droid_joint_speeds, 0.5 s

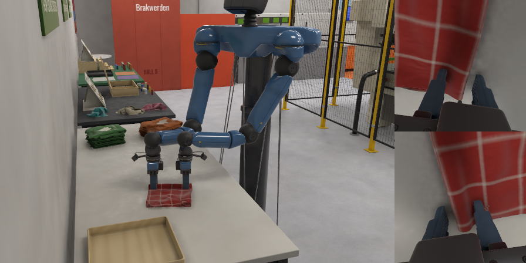R joints 4 16 86 1 -100 -125, 541 -242 17, 3 2 -100, 85 53 3, 39. L joints -42 24 73 -2 -98 -17, 461 -114 16, 2 2 -100, -85 -52 -3, 39. Torso joints 684. Base. Camera 1805 734 800, -82 -48 -31, -50 86 0

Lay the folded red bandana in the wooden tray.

[0.00, 0.01, -0.05, 0.00, 0.04, 0.00, 0.64, 0.01, 0.01, -0.05, 0.00, 0.04, 0.00, 0.64, 0.000, 0.000, 0.000, 0.000]
